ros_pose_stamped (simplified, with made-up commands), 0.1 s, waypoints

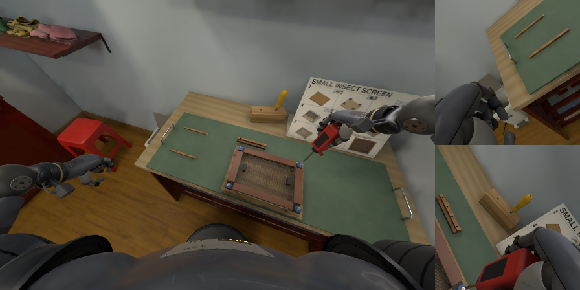R 426 -373 1065, 0 -2 -100, 98 18 -1, 36, tips 14 20 124, 21 70 125, 4 72 125, -13 67 121, -28 67 109. L 335 403 957, 0 0 -100, -96 30 0, 8, tips 17 -30 107, 18 -63 108, 6 -44 74, -10 -40 66, -21 -39 59. Base. Head 0 55. Camera 122 0 1456, 57 0 -82, 0 -100 0
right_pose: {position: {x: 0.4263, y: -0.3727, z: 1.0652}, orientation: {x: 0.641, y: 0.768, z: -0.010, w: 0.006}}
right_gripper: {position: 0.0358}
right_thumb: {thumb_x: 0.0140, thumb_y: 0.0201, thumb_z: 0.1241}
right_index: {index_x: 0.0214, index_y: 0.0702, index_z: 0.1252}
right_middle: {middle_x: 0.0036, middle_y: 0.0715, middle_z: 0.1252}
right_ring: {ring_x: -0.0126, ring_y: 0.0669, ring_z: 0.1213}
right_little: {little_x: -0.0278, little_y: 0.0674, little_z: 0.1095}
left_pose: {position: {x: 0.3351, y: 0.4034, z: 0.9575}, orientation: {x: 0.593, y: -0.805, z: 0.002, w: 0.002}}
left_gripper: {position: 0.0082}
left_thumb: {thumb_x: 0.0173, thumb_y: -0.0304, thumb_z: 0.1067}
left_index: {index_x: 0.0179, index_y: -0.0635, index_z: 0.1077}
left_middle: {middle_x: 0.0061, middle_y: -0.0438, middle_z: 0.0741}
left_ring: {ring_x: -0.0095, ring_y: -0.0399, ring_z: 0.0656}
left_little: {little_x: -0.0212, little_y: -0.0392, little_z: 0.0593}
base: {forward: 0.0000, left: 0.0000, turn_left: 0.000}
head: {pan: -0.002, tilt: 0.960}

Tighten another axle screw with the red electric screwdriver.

right_pose: {position: {x: 0.4282, y: -0.3758, z: 1.0510}, orientation: {x: 0.636, y: 0.772, z: -0.013, w: 0.008}}
right_gripper: {position: 0.0199}
right_thumb: {thumb_x: 0.0140, thumb_y: 0.0606, thumb_z: 0.1083}
right_index: {index_x: 0.0202, index_y: 0.0474, index_z: 0.1176}
right_middle: {middle_x: 0.0032, middle_y: 0.0591, middle_z: 0.1208}
right_ring: {ring_x: -0.0121, ring_y: 0.0591, ring_z: 0.1193}
right_little: {little_x: -0.0277, little_y: 0.0672, little_z: 0.1094}
left_pose: {position: {x: 0.3349, y: 0.4036, z: 0.9574}, orientation: {x: 0.592, y: -0.806, z: 0.001, w: 0.001}}
left_gripper: {position: 0.0078}
left_thumb: {thumb_x: 0.0172, thumb_y: -0.0305, thumb_z: 0.1067}
left_index: {index_x: 0.0175, index_y: -0.0634, index_z: 0.1085}
left_middle: {middle_x: 0.0060, middle_y: -0.0440, middle_z: 0.0743}
left_ring: {ring_x: -0.0098, ring_y: -0.0402, ring_z: 0.0652}
left_little: {little_x: -0.0215, little_y: -0.0397, little_z: 0.0588}
head: {pan: -0.005, tilt: 0.959}
